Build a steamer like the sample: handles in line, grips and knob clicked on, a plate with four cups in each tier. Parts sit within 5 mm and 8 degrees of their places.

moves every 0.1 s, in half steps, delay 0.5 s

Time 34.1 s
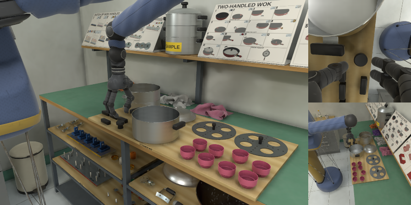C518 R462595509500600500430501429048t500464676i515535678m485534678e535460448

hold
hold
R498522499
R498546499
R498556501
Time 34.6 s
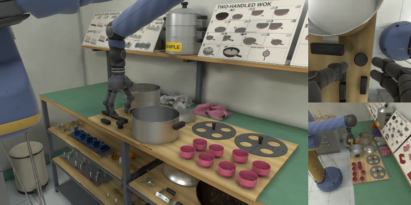C518 R462595509500600500430501429048t500464676i515535678m485534678e535460448

R498550501t500504500i500496500m500496500
R498530499t500512500i500488500m500488500
hold
R498498499t500503500i500498500m500498500
Rt500512496i500492497m500492497
Rt500523490i500483494m500483494
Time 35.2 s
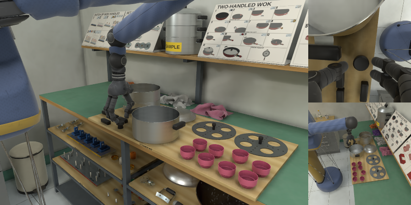C518 R462604509500600500430500429048t500464676i515535678m485534678e535467449

R498494501t500529487i500477492m500478492
R498474501i500477492m500478492e502478493
R496448501t500528487i500475491m500476491
R496416499
R500396500t500528488
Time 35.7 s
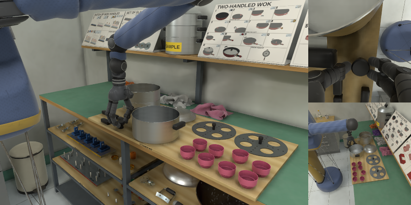C518 R463608509500600500430501429032t500472677i515527678m485527678e535470450

R520400511e504430468
R546418525e507440463
R575446540e511464464
R596468551e514484467
R603486556e514498476
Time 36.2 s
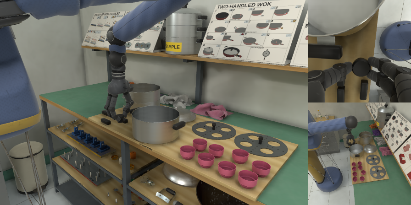C518 R463598509501600501430501429028t500475675i515526678m485526677e535462448

R601492554e509502485
R603496554e508506490
R603498554e503506497
R603502554e500510506
R602504556e497514513
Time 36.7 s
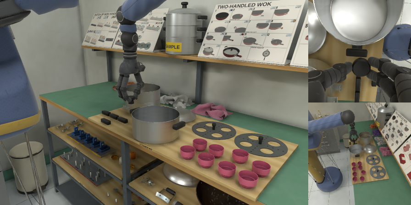C518 R478579517500600500430500429028t500475675i515526678m485525677e538449438

R601510554e495520520
R596512549e493522522
R574516538e493522520
R548512527
R524506514
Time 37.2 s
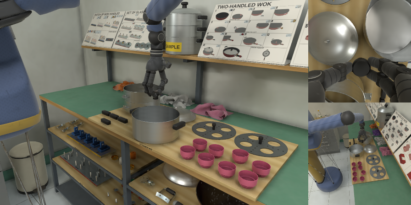C518 R507579531500600500430499429028t500475675i515526678m485525677e539449437

hold
hold
R496496499501500498500
hold
R496502501
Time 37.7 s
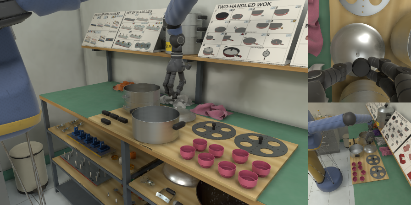C518 R531582543499600500430499429028t500475675i515526678m485525677e537454442

R498518499500500500500
R499536498499500502500
R499544498
R498540499498500501500
R496530499
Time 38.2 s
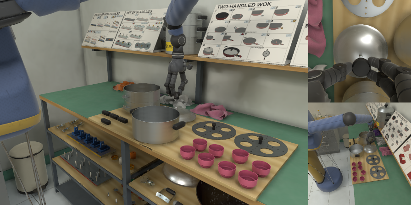C518 R532583544501600500430501429028t500475675i515526678m485525677e537454443

R496520499500500500500
hold
R498500499
hold
hold
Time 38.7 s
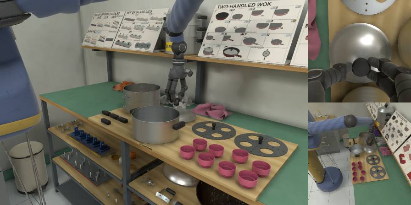C518 R532592543499600499430499429028t500475675i515526678m485525677e537460445

R496496501
hold
hold
R496494499
hold
hold
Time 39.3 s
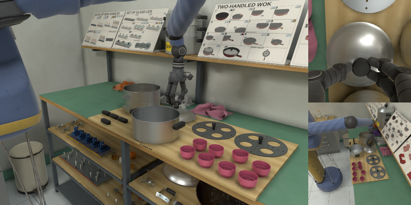C518 R532595543499600499430499429028t500475675i515526678m485525677e537462445

hold
R496498501
R496500501499500502500
R498504501
R498508501500500500500
hold
R498500499
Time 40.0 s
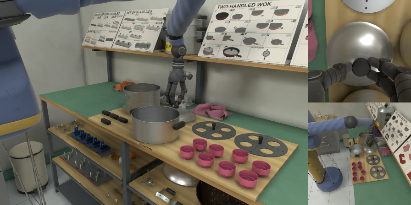C518 R532595543499600499430499429028t500475675i515526678m485525677e537462445

hold
hold
hold
hold
hold
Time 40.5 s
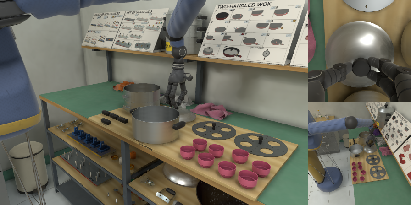C518 R532596544498600499430498429028t500475675i515526678m485525677e537463446

R498498499
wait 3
R498504501
R496512501
R496516499
R498514499
R498520499e496514509
R498524499
R498522499
R498520499
